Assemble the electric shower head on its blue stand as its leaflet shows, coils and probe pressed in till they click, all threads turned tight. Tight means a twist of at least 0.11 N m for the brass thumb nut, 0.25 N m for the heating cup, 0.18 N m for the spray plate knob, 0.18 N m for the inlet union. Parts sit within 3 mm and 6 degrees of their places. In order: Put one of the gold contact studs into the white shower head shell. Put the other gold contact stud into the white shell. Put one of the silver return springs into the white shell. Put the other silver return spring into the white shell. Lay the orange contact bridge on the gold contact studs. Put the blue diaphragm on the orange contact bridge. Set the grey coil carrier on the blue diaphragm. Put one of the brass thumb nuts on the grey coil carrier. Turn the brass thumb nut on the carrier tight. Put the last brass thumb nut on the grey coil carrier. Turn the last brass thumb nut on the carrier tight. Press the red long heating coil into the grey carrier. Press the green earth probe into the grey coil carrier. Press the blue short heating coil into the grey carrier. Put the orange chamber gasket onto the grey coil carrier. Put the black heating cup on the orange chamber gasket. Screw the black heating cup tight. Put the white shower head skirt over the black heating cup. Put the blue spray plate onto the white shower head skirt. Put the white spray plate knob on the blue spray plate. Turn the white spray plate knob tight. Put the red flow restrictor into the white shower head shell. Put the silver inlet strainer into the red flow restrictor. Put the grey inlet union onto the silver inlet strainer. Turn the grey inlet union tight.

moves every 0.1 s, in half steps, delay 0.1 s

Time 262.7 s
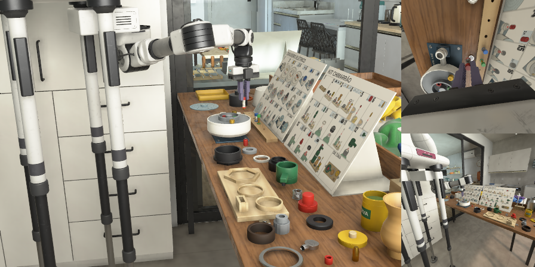C517 R534602694501600500590499544013e491536614

R441468420498480499500
R439480420500480500500
R441490420499480502500
R449506434499484502500e415522458
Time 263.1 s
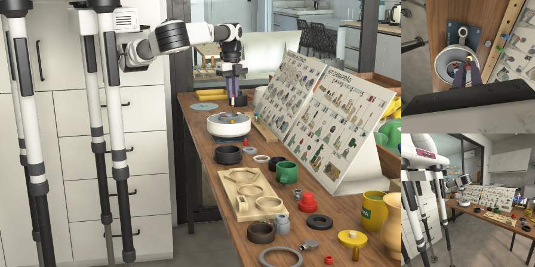C517 R522597677501600499583499556013e471536602

R462516451500488500500
R479520474
R493516489
R499510497
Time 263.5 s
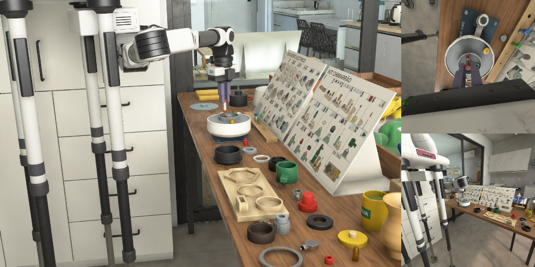C517 R517600671501600499580499560013e462540598

R500504500
hold
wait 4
R500502500
R499506502499498502500
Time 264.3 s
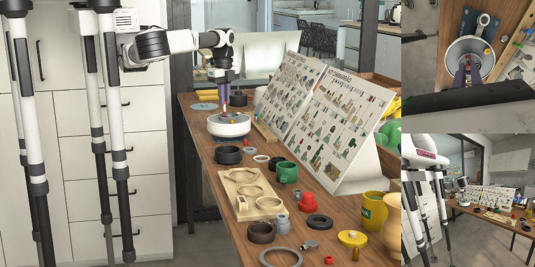C517 R517601671501600499580499560013e462540598

R499510502
R499510502
R499510502
R499510502
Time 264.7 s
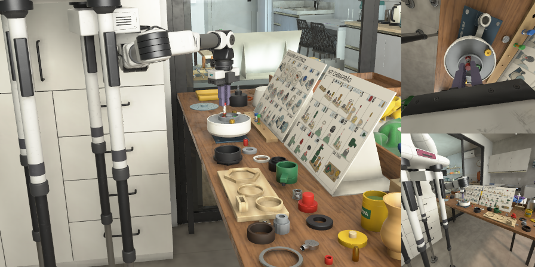C517 R517603671500600499579500561013e463540598

R500510500
R500510500
R500510500
R500514500
